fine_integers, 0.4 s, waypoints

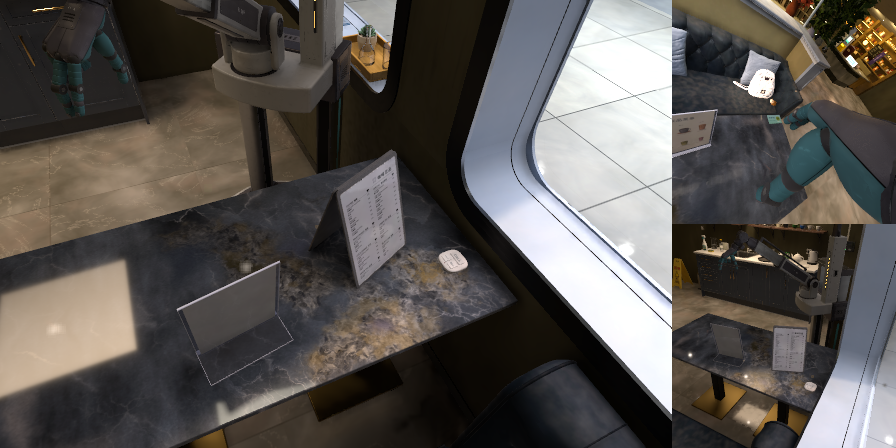R 734 106 616, 0 0 -100, 100 0 0, 93, tips 15 -10 122, 24 103 119, 6 105 123, -9 31 78, -19 32 71. Camera 1211 704 1024, -64 -22 -74, -36 93 3
73437,10574,61635,22200,22197,-5,9310,1497,-991,12198,2388,10321,11914,611,10505,12292,-868,3145,7817,-1868,3237,7060

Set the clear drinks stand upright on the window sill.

74446,13864,58323,20450,22665,-428,8021,1498,120,12349,2388,9871,12064,611,9996,12391,-871,3090,7650,-1786,3194,6957
